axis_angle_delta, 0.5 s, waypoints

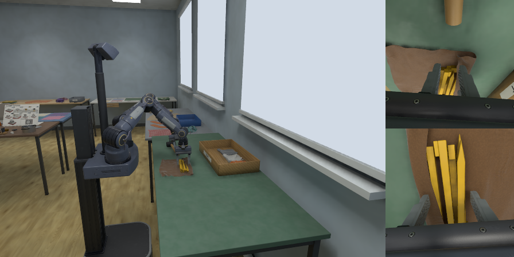R 490 -58 40, 0 0 -100, -100 5 0, 67. L 477 121 77, 10 -43 -90, 99 1 10, 29. Base. Camera 260 -1587 688, 19 95 -25, 98 -19 0

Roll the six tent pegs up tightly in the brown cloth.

right position: 0.1 0.0 -1.0; rotation: -0.22 0.07 -0.97 0.5
left position: 0.0 0.0 0.0
base: 0.0 0.0 0.0
